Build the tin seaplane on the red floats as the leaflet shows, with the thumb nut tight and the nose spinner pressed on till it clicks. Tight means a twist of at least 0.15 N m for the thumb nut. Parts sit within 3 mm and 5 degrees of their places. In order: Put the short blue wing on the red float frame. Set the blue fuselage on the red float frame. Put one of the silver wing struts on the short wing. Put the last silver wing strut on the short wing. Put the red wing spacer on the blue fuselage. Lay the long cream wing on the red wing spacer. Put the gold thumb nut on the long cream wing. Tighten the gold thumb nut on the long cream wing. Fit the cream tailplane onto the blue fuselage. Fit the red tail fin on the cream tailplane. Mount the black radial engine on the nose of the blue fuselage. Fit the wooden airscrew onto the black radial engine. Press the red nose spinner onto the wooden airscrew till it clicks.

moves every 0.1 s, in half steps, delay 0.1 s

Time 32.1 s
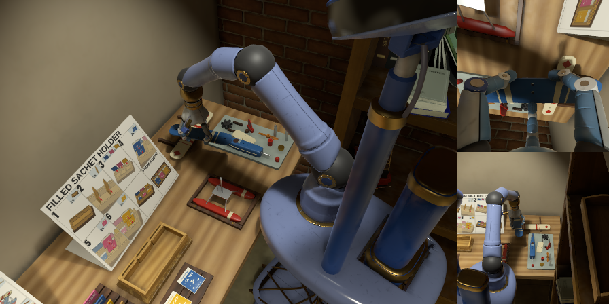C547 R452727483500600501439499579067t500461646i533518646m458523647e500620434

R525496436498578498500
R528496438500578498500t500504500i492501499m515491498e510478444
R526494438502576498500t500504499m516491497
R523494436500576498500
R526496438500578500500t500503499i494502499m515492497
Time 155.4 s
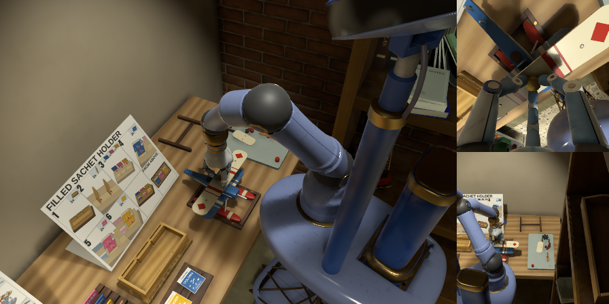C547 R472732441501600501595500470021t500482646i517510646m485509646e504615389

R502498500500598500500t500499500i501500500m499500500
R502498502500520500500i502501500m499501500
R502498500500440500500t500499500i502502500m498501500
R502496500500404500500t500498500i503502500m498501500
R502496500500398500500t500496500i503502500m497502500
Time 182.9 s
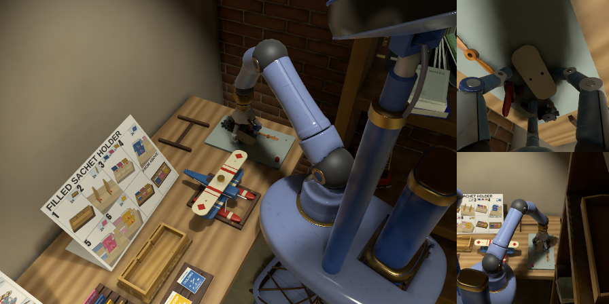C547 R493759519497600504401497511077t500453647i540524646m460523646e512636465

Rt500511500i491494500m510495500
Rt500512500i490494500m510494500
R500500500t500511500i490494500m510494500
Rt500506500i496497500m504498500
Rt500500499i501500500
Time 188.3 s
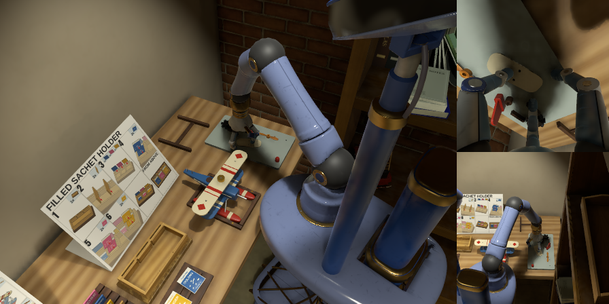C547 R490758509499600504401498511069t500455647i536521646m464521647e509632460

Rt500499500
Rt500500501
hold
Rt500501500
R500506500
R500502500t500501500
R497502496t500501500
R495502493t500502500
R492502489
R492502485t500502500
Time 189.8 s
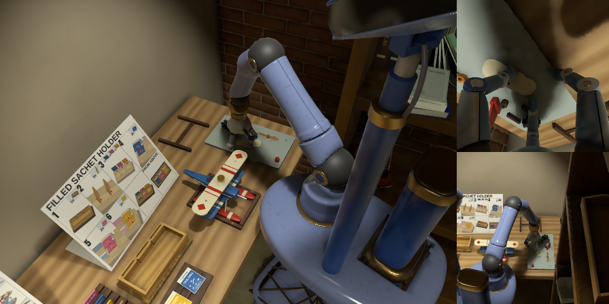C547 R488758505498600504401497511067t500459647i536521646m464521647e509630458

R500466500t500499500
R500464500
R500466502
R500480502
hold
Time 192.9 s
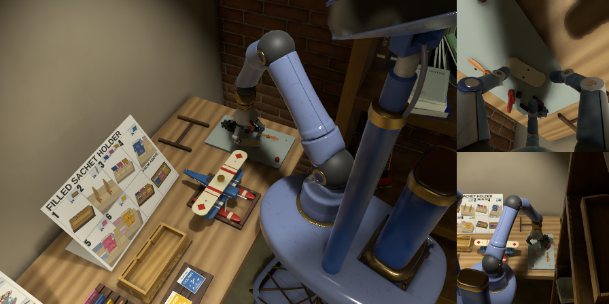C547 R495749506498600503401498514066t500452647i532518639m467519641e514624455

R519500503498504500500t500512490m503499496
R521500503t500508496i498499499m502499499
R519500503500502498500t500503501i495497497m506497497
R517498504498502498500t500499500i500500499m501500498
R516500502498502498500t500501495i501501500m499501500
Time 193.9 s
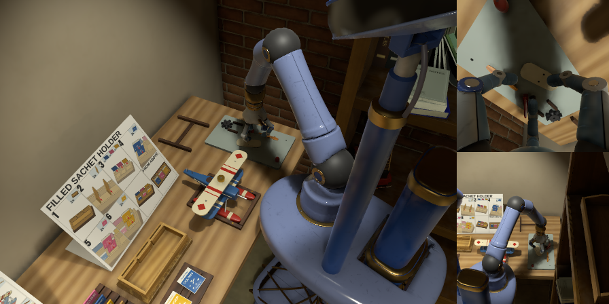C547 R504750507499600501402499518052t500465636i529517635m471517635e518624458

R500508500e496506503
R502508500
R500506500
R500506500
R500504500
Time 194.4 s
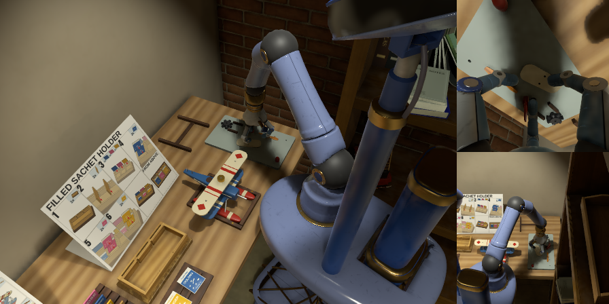C547 R504752507499600501402499518052t500466635i529517635m471517635e517626459

R500502500
R500502500
hold
hold
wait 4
R500510500500494498500
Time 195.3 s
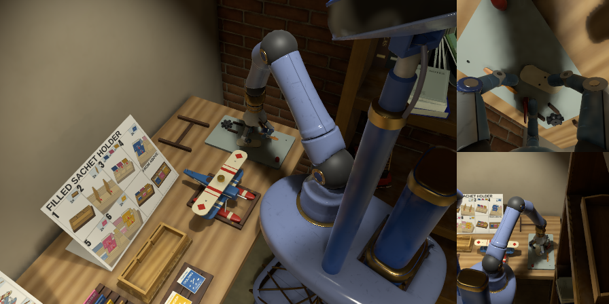C547 R504753507499600501402499518052t500466635i529517635m471517635e516626459

R502524500498490498500
R502532502498492498500
R502534500500496500500
R500530498
R500524500
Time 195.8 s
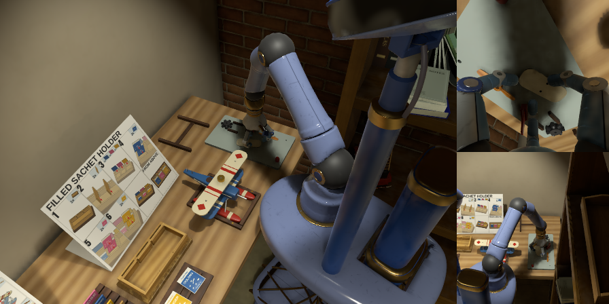C547 R504759508501600500401501513052t500466635i529517635m471517635e515630462

R500514500
hold
hold
Rt500505498i496497498m504498498
hold
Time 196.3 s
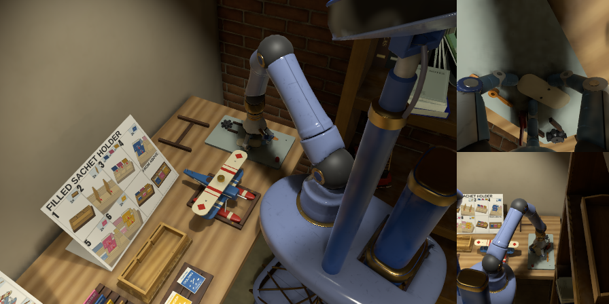C547 R504763508500600500401500513051t500466635i529517635m471516635e515632464

Rt500504498
Rt500499500i501501500m499501500
Rt500499501i498499499m502499499
Rt500501500i496498498m504498498
hold
Rt500503497i494497497m505497497
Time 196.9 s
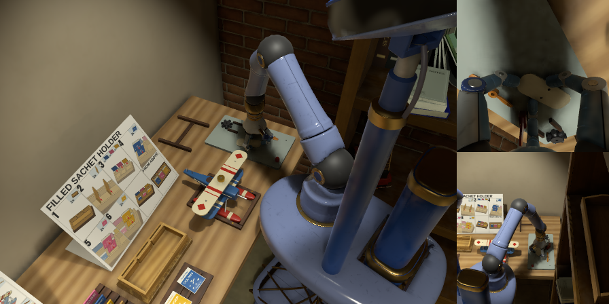C547 R504763508500600500401500513046t500469634i527515633m473515633e515632464

Rt500503498
hold
Rt500502499m505499498
R502490500
R500472500m506499498
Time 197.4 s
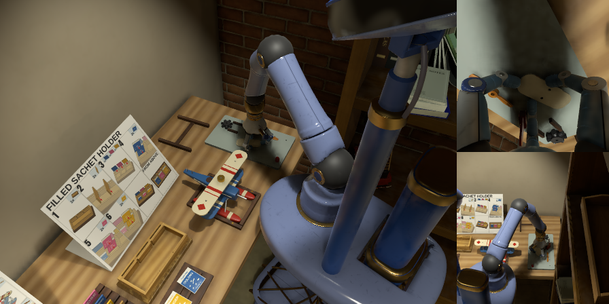C547 R504762508500600500401500513044t500470632i527515633m473514633e515632464

R500448498500498500500
R497426496i494498497
R491416493500494498500m506499498
R478418485500488498500t500501500
R464430475498480500500
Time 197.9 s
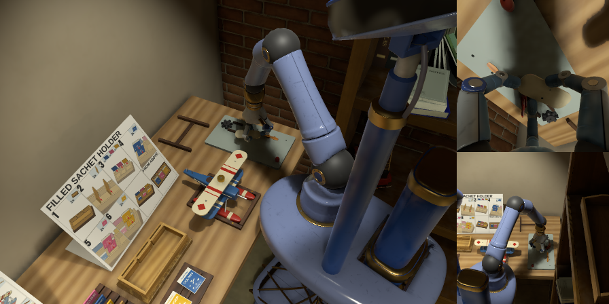C547 R502745506501600501400501508044t500471632i527514633m473514633e518620453

R453444464498472500500
R441460454500464500500
R428476443500456500500i493499497
R417488437500450500500
R412498432498446500500
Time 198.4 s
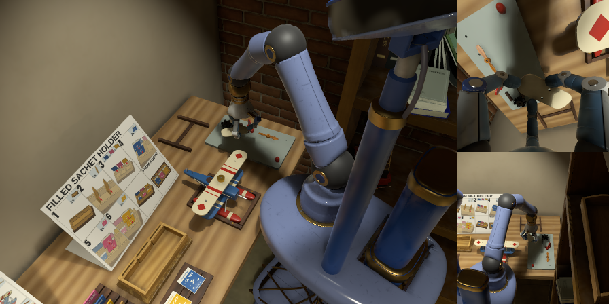C547 R488733495500600501402500480044t500470632i527514633m473514633e518614444

R409500430498444500500m506500497
R407500430500446502500e466506474
R407500430500446502500
R407500428500444500500
R416502433500450500500
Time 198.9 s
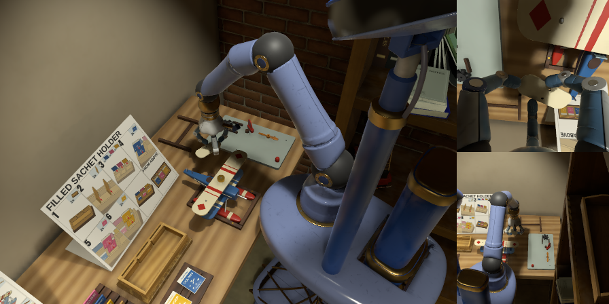C547 R463733476500600501426501433044t500471632i527514632m473515632e510616437

R425506442500456502500
R446514459500468502500
R475526481500484502500i493500497
R495524497t500499500m507499497
Rt500501499i495498498m505498498
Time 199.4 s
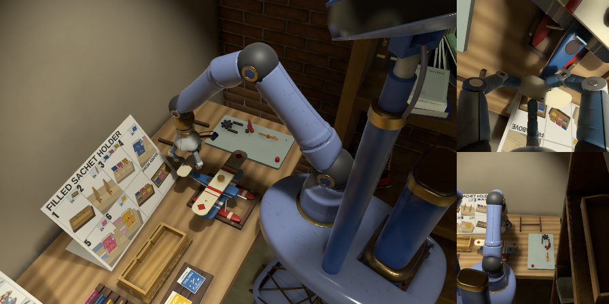C547 R446736463500600502454501411044t500471632i527514632m473515632e501620435

R502502500
hold
hold
hold
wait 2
R502502502498504500500
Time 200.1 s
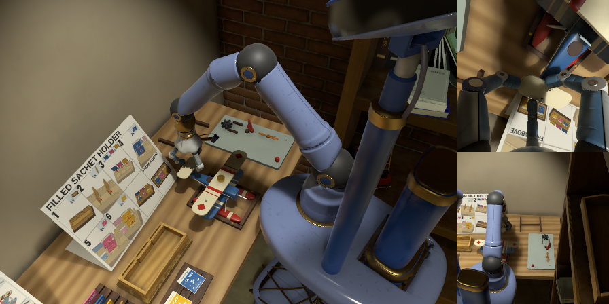C547 R446738462499600502454501411044t500471632i527514632m473515632e501621435

R505506503498508498500
R503506504498508498500
R502504502498506500500
R502504500
R500506500
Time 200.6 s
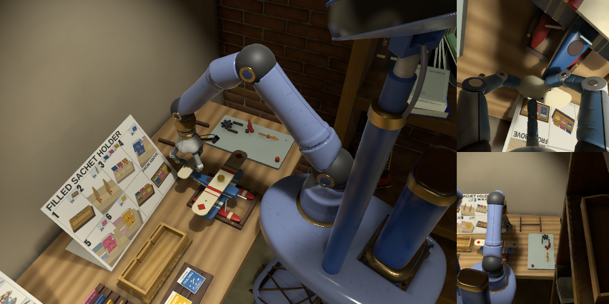C547 R447739463499600500449500414044t500471632i527514632m473515632e501622436

R500506500
R500506500
R500506500
R500506500
hold
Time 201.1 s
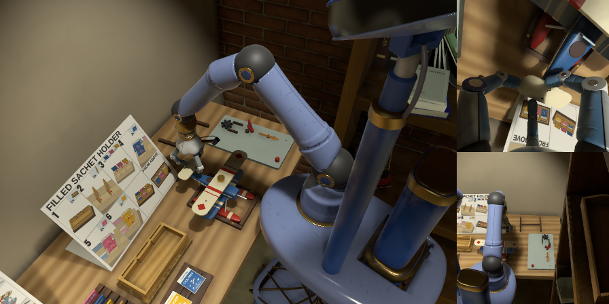C547 R447741463500600500449500414044t500471632i527514632m473515632e500622437

hold
hold
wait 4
R500506500
R500514500
R500514500
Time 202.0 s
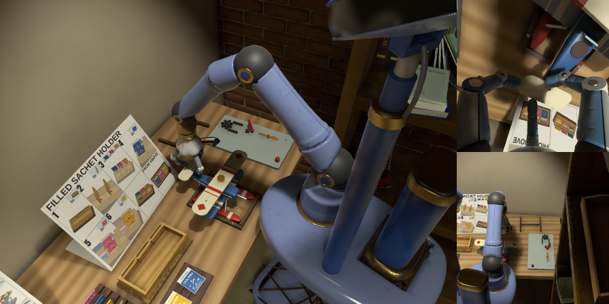C547 R447742463499600500449500414044t500471632i527514632m473515632e499623437

R500510500
Ri494499498
Ri496499499m504498499
Rt500501500i499500500m501499500
Rt500499500i501500500m499500500
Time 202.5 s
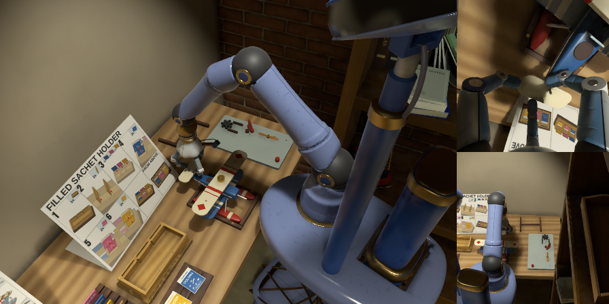C547 R447744463500600500449500414044t500471632i527514632m473514633e498624437

Rt500498500i501501500m499501500
Rt500497500i502501502m498502502
Rt500496502i502502503
Ri502502502m498502502
Rm499501501
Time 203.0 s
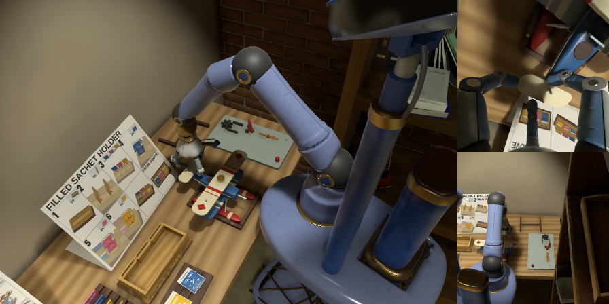C547 R447744463499600500449500414050t500467633i529516635m471516634e498624437

hold
Rt500500501
hold
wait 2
R500480500
R500460500
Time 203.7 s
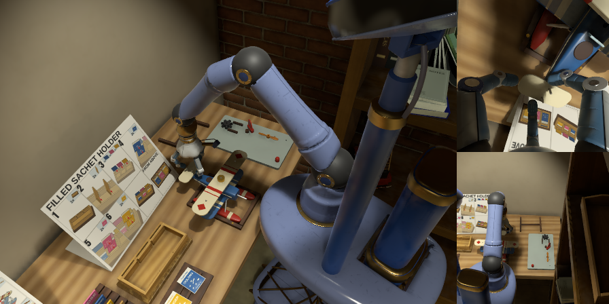C547 R447742463499600500449500414052t500466635i530517635m470517635e499623437

R502454500
R500458500
R500476500
hold
hold
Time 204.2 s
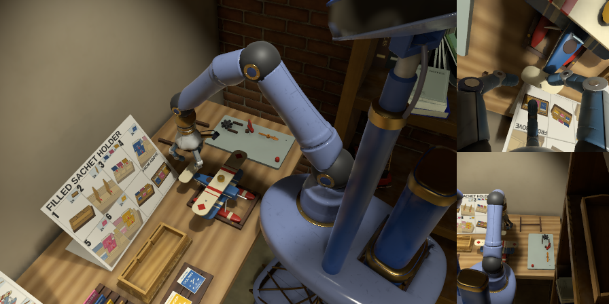C547 R447734463499600500449500414052t500466635i530517635m470517635e503619435

hold
Rt500493505i505503505m495503505
Rt500479512i518511512m482511512
Rt500467512i529517512m471517512
Rt500464506i533519505m467519505
Rt500476501i523514500m477514500
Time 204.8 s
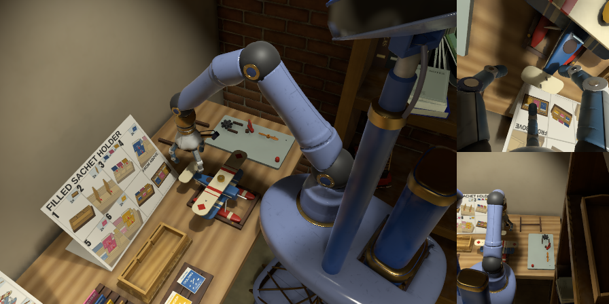C547 R447734463499600500449500414119t500433648i559534648m441533648e503619435

Rt500485498
hold
hold
hold
R505500505502512500500t500506500i498498500m502499500
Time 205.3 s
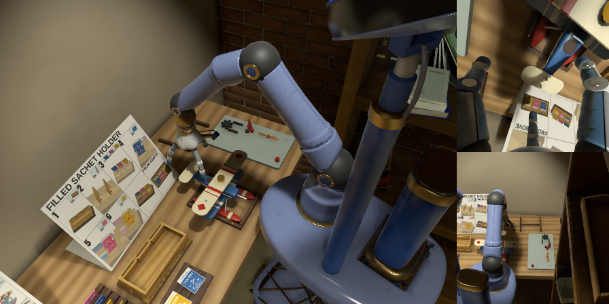C547 R447734463499600500449500414142t500418646i571541647m429541647e503619435

R512500514504524501500t500514500i493496500m507496500
R521500523505538503500t500513500i490494500m510494500
R526502531505552503500t500509500i490495500m509494500
R532502538505560503500t500505500i491495500m509495500
R534504542507566505500t500504500i491495500m509495500
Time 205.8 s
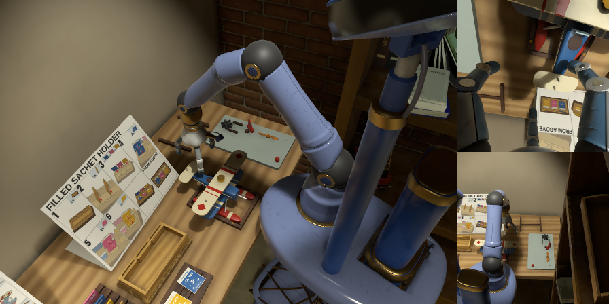C547 R452735469498600504422501437120t500433647i559534647m441534647e504618434

R536504541507568507500t500504500i491494500m509495500e500494488
R536502541505570509500t500505500i491494500m509495500
R536502541505570509500t500507500i491494500m509494500
R534502542505568509500t500508500i490495500m509494500
R534504542506568511500t500508500i490495500m510494500
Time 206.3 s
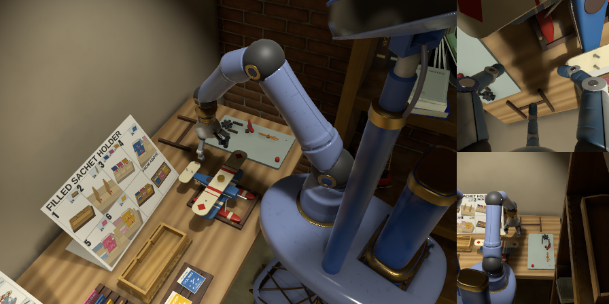C547 R462736481495599511400495499093t500442647i545526647m454526647e505617433

R536504541504568512500t500508500i490494500m510494500
R536502541504568514500t500508500i490494500m511494500
R536502541504568514500t500508500i489494500m511494500
R536504539502566516500t500511500i490494500m510494500
R534504540502566516500t500512500i495497500m506497500
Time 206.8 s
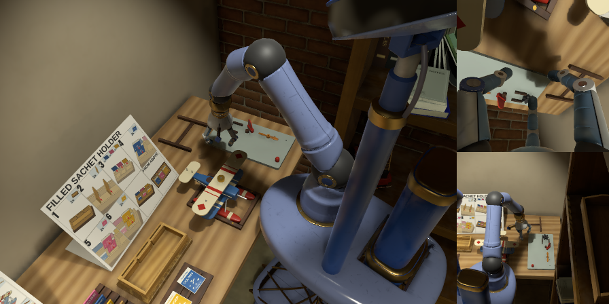C547 R471737493491598518422482560060t500455647i530517647m470517647e506616433

R534502544502568516500t500512500i497498500m504498500
R534504542502566518500t500501500i497498499m503498499
R536504541501566520500t500503499i493496498m507496498
R536504541501566520500t500505500i499500500m500500499
R536504539501566520500t500505499i498499499m502499499e502506514
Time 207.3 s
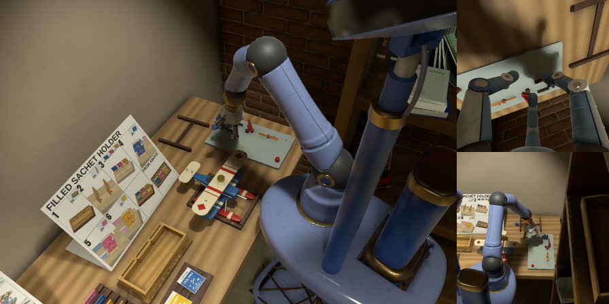C547 R481738505488596525479473594041t500466646i522513646m478513646e507617437

R536502541501566522500t500501500i503502501m497502501e504506516
R534502542499564524500t500502500
R534504542499564524500
R534504542499564524500
R534504540498564527500
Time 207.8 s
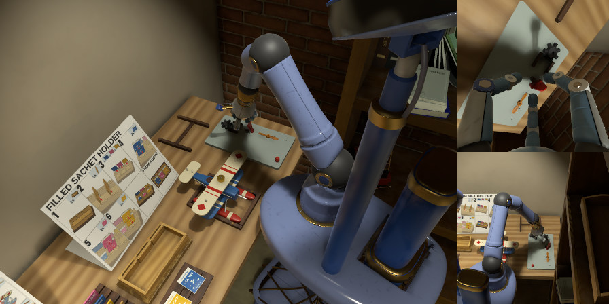C547 R491739517486593533545477586041t500471646i525514647m475514647e509619443

R536502541498564527500
R536502541498564527500
R531504536497556525500
R524508531499546522500
R515516518500528514500
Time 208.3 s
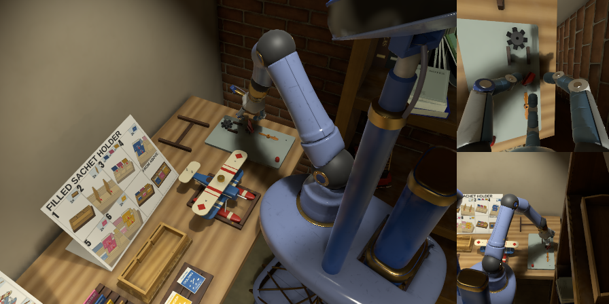C547 R500740528483591539588496547041t500472646i525515647m475514647e514621451

R505522505
R500514502500502500500
R500504500
hold
hold
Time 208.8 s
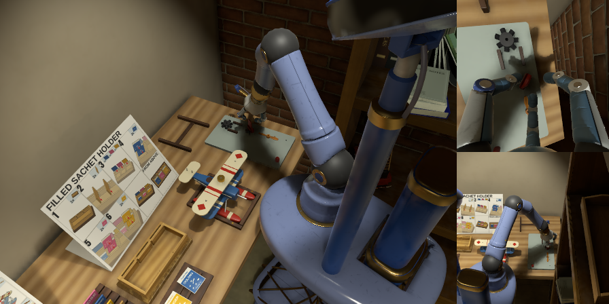C547 R501744530483590540592500539041t500472646i525515647m475514647e517623455

hold
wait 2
R502512500
R502526500e515510524
R500536500500502502500e512516527
R500538498e495522523
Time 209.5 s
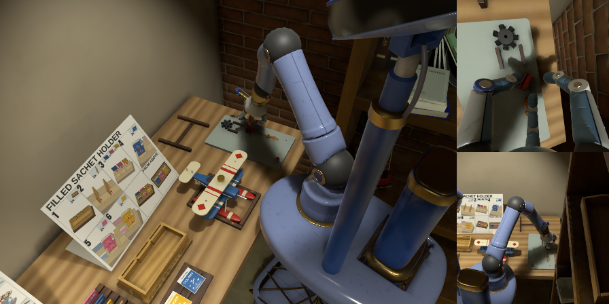C547 R502747530483590540592500538041t500472646i525515647m475514647e518624458

R502534498
R500526500
R500514502
hold
R500500500
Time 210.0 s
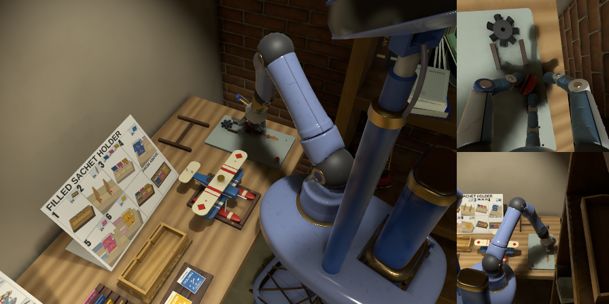C547 R502755530483590540593501538041t500472646i525515647m475514647e515629462

hold
Rt500502500i497498500m503498500
Rt500504500i495497500m505497500
Rt500504500
Rt500504500i495497500m505497500
Rt500504500i495497500m505497500
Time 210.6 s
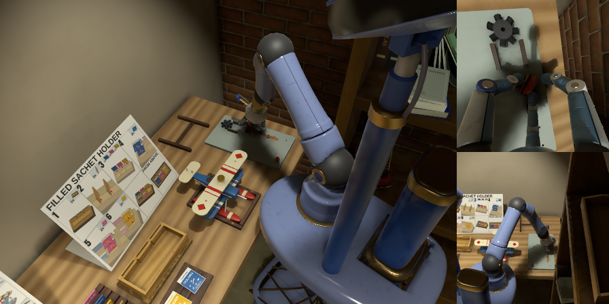C547 R501755530483590540593501538033t500475646i521512647m479512647e515629461

Rt500504500i495497500m505497500
Rt500504501i495497500m505497500
Rt500504501i495497500m505497500
Rt500505500i495497500m505497500
Rt500506500i495497500m505497500
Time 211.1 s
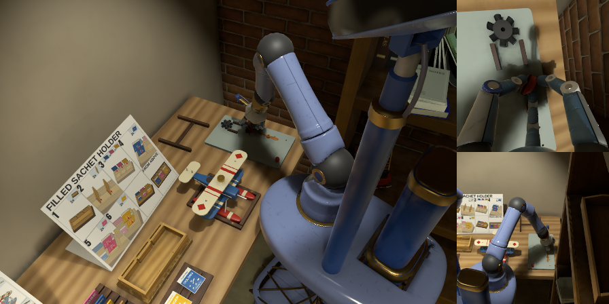C547 R501755530483590540593501538017t500482647i513508647m487508647e515629461

Rt500506499i495497499m505497499
Rt500506499i495497499m505497499
Rt500504500i495497500m505497500
Rt500500499i495497500m500499500
Rt500503498i498498498m502498498
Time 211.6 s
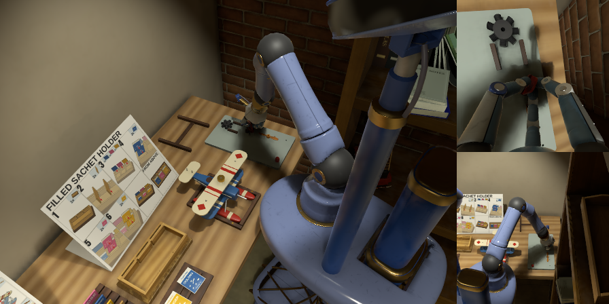C547 R501755530483590540593501538004t500488647i508505647m492505647e515629461

Rt500507497i495496496m506496496
Rt500509496i493495494m509495494
Ri493495495m508495495
hold
Rt500507497m506495496
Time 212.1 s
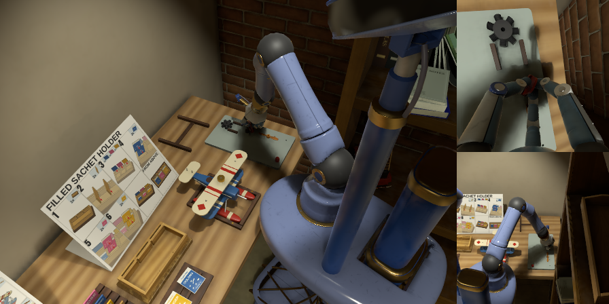C547 R501755530483590540593501538002t500489646i506504646m494504646e515629461

hold
R500496500
R500482498
R497466496500498500500e522474487
R490450487500496500500e507466467
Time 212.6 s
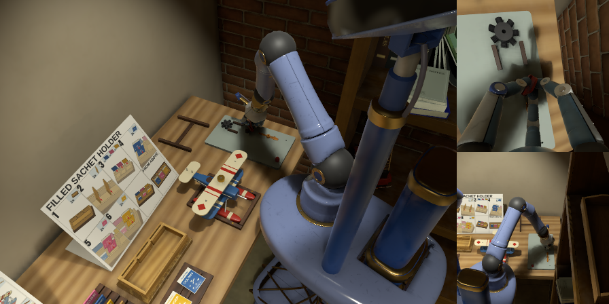C547 R501751529483590540592501538002t500489647i506505646m494504646e517626460

R476444471500492498500
R456454444498486498500i494494496m506494497
R439470424496480499500
R432478417498478498500
R427482413498476498500
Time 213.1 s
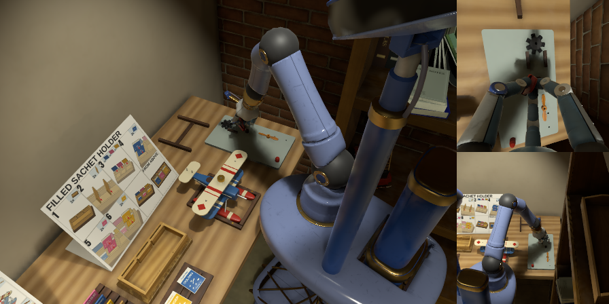C547 R490740516479590537587500550002t500488647i506504646m494504646e515618448

R429482413498476498500
R429482413498476498500
R429482413498476500500
R428480415498476500500m505494496
R430480415498476500500
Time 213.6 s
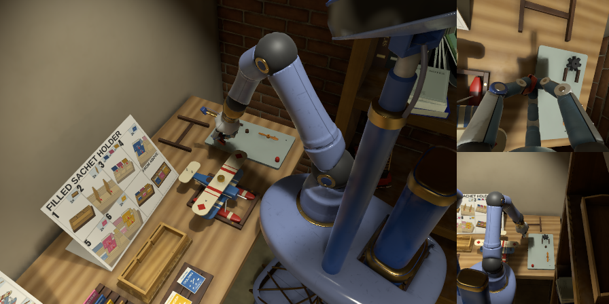C547 R469735491472591531573500568002t500488647i506504646m494504647e512612432

R430480415500476502500
R428480415500476502500
R428480415500478502500
R432482421500478502500
R444486433500480502500
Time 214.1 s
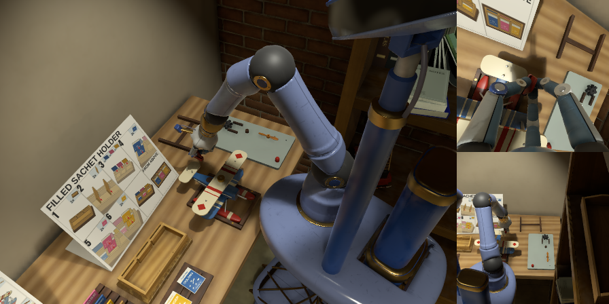C547 R449729467465590524556500583002t500488647i506504646m494504646e508610416

R466500458500488502500
R485514482
R495512495
hold
hold
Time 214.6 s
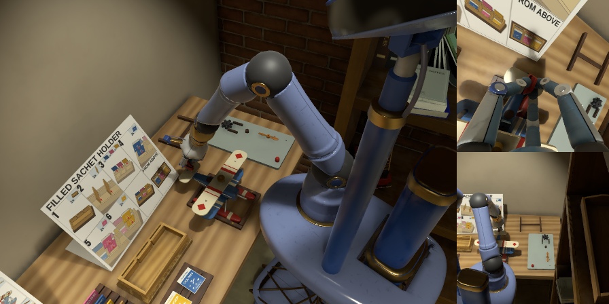C547 R443730459462590522550500587002t500488647i506504646m494504646e506611412

Rt500508496i495494496m504493496
hold
hold
hold
R500504502496496499500
R500508502492494499500
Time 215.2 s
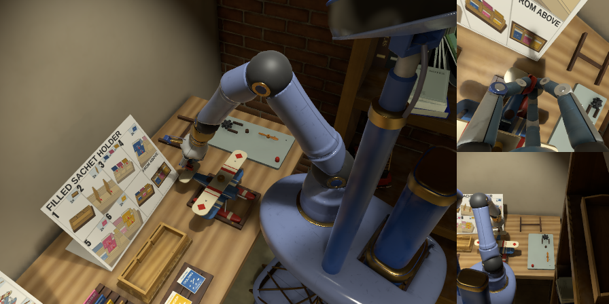C547 R443730459462590521550500587002t500488647i506504646m493504646e506611412

R503506504492496501500
R502502502
R500504500498498500500
R500506500
R500506502
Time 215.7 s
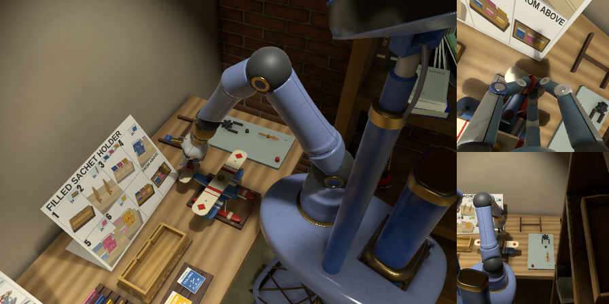C547 R443732459462591516547505588002t500488647i506504646m493504646e506612417

R500504500
R500504500
R500506500m504494497
hold
hold
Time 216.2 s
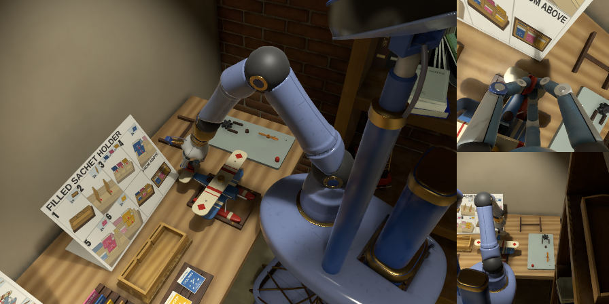C547 R443734459462591515547505588002t500488647i506504646m493504646e506612418

hold
hold
hold
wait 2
R500504500500502502500
R502510500t500509495i496494497
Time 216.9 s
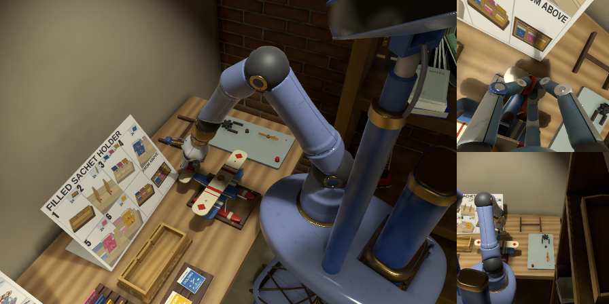C547 R443734459461591516547505588002t500488647i506504646m493504646e506612419

R502510500498500502500
R500506500
hold
Rt500507497i497495498m503496498
Rt500502499i499498499m501499499
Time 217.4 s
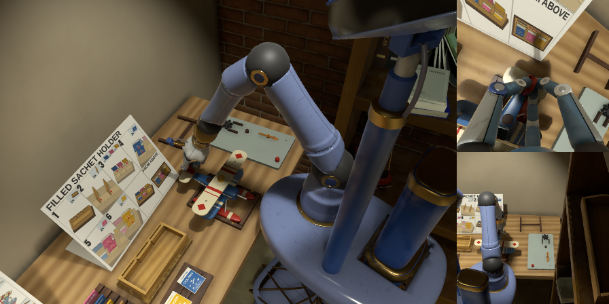C547 R443736459460591515547506588002t500488646i506504646m493504646e506613422

Rt500499500i501500500m499500500
Rt500499500i501501500m499500500
Rt500499500i502501500m498501500
Rt500498500i502501500m498501500
Rt500495499i507504500m493504500
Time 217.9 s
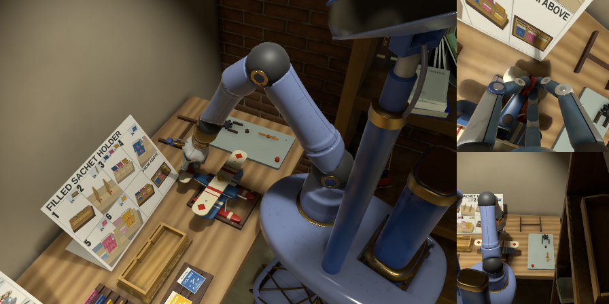C547 R443736459460591515547506588006t500486647i508505647m492505646e506613422

Rt500489499i511506500m489506500
Rt500485500i515508500m485508500
Rt500490500m488507500
Rt500496500
hold
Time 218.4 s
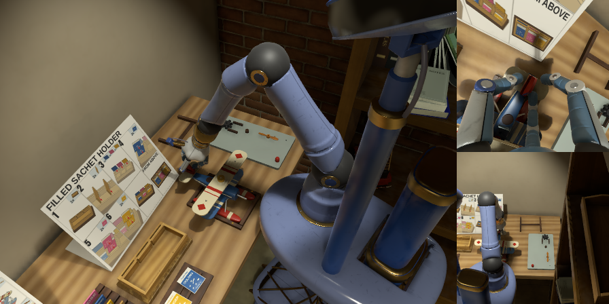C547 R443736459460591515547506588037t500471647i522513646m478513646e506613422

hold
hold
R500482500
R503460504t500497500i503502500m497502500
R506446515503492495500t500491500i508505500m492504500
